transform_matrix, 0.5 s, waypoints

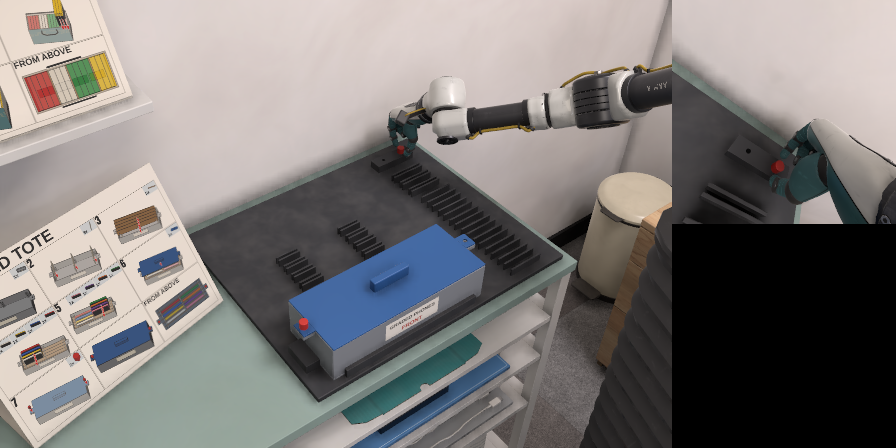R 326 -759 47, 2 -6 -100, 34 -94 6, 15, tips 15 26 125, 15 68 125, 6 44 74, -10 40 66, -21 39 59. Base. Camera 839 608 1106, -19 -72 -67, -97 26 -1
matrix: 0.940 0.341 0.022 0.326 0.342 -0.938 -0.057 -0.759 0.001 0.061 -0.998 0.047; gripper: 0.015; thumb: 0.015 0.026 0.125; index: 0.015 0.068 0.125; middle: 0.006 0.044 0.074; ring: -0.010 0.040 0.066; little: -0.021 0.039 0.059
base: 0.000 0.000 0.000

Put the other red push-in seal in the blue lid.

matrix: 0.940 0.342 0.023 0.327 0.342 -0.938 -0.059 -0.758 0.001 0.063 -0.998 0.045; gripper: 0.008; thumb: 0.015 0.031 0.125; index: 0.015 0.064 0.125
